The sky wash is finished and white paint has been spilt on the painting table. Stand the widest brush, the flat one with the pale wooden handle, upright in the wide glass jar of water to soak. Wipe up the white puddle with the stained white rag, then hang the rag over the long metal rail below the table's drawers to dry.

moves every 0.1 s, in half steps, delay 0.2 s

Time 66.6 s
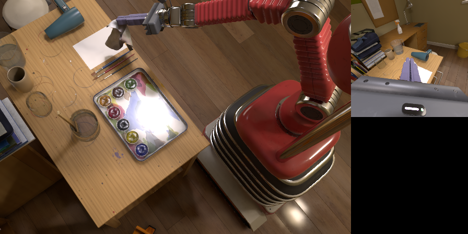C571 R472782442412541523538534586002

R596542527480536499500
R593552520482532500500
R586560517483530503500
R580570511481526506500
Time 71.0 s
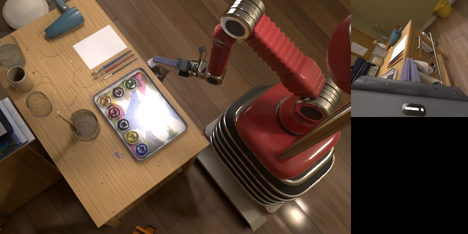C571 R500846437412530536542585532002

R479530498
R482536504
R486540511
R486540515
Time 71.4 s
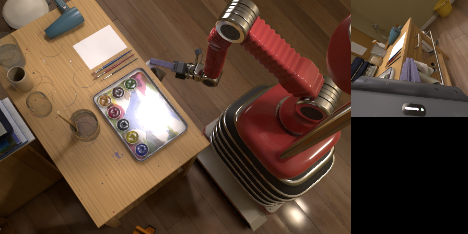C571 R495853437412530536542585532002

R486542518
R486542518
R486542520
R486542520
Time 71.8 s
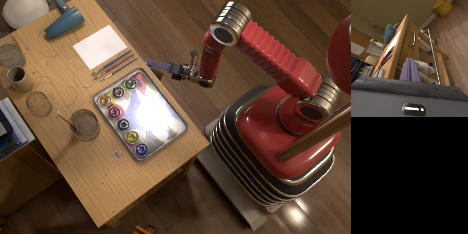C571 R492863441411530536542585532002

R486542518
R486542518
R486542518
R486540518
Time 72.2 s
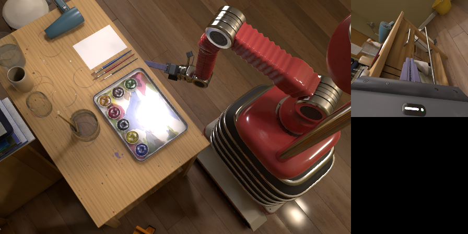C571 R489872445411530535542585532002

R487540516
R488540514
R493534510
R495524504
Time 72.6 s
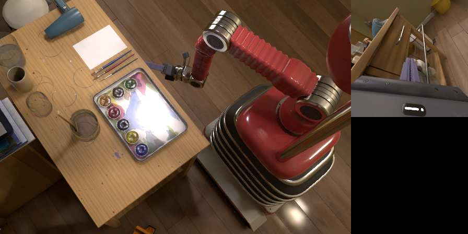C571 R486882449411530535542585532002

R496514503
R497506501
hold
hold
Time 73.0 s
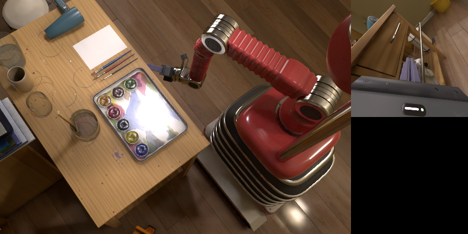C571 R485886450412530536542585532002

hold
hold
hold
hold
